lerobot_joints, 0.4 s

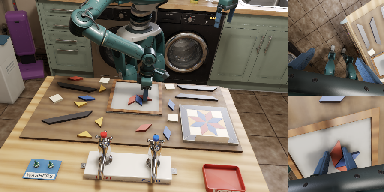R joints 50 67 -84 110 -117 67 4, 355 -317 840, 0 -1 -100, 69 -72 0, 35. L joints 98 42 -89 111 97 -94 69, 416 148 1110, 0 0 -100, 0 -100 0, 110. Torso joints 489. Base. Camera 981 -984 1546, -54 57 -61, 69 72 5
{"right_j1.pos": 50.1, "right_j2.pos": 66.5, "right_j3.pos": -84.4, "right_j4.pos": 109.6, "right_j5.pos": -116.9, "right_j6.pos": 67.0, "right_j7.pos": 4.0, "right_grip.pos": 32, "left_j1.pos": 97.5, "left_j2.pos": 41.9, "left_j3.pos": -89.0, "left_j4.pos": 110.9, "left_j5.pos": 97.4, "left_j6.pos": -93.7, "left_j7.pos": 69.3, "left_grip.pos": 100, "t1.pos": 489.4, "forward.pos": 0.0, "left.pos": 0.0, "turn_left.pos": 0.0}

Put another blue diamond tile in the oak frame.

{"right_j1.pos": 51.3, "right_j2.pos": 67.3, "right_j3.pos": -83.3, "right_j4.pos": 110.2, "right_j5.pos": -115.0, "right_j6.pos": 68.6, "right_j7.pos": 4.5, "right_grip.pos": 32, "left_j1.pos": 97.5, "left_j2.pos": 41.9, "left_j3.pos": -89.0, "left_j4.pos": 110.9, "left_j5.pos": 97.4, "left_j6.pos": -93.7, "left_j7.pos": 69.3, "left_grip.pos": 100, "t1.pos": 489.4, "forward.pos": -0.2, "left.pos": 0.1, "turn_left.pos": 0.0}
